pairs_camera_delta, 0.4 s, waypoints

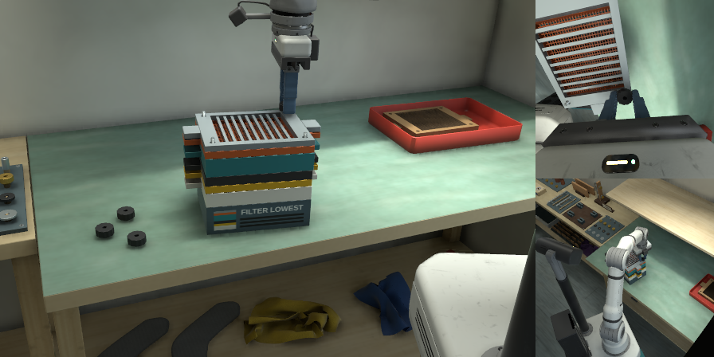R 34 -129 1000, -3 90 44, -14 -44 89, 26. Camera 1302, 3 -89 -45

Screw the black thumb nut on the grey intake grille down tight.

position x=+0 y=+0 z=+0 rotation rx=-0.1 ry=+0.6 rz=+0.3 grip=+16
